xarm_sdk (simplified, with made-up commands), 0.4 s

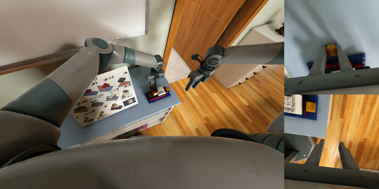R 463 -362 148, 0 0 -100, 29 -96 0, 45. L 584 -139 18, 0 0 -100, 24 -97 0, 30. Base. Head -5 61. Camera 122 -9 721, 49 -4 -87, -9 -100 0
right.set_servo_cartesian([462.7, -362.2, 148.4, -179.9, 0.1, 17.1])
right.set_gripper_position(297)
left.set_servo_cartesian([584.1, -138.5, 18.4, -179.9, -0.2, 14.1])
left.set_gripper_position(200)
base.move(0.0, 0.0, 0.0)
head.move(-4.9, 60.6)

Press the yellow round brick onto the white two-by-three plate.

right.set_servo_cartesian([462.8, -362.2, 148.3, -179.9, 0.1, 17.1])
left.set_servo_cartesian([583.0, -139.2, 65.9, -180.2, 0.2, 12.6])
left.set_gripper_position(8)
